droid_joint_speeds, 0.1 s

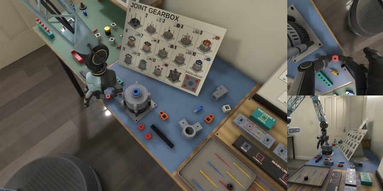R joints 15 40 1 121 -4 19 -143, 586 -131 26, -1 0 -100, -68 73 0, 17, tips 0 -21 175, 30 95 176, 0 19 177, -30 95 176. Torso joints 535. Camera 331 -525 746, 41 31 -86, 58 -82 -2

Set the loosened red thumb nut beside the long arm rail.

[-0.02, 0.01, -0.02, -0.01, 0.04, -0.01, -0.03, 0.99, 0.000, -0.040, 0.020, 0.000, -0.010, 0.010, 0.000, 0.060, 0.030, 0.000, 0.000, 0.000, 0.005]
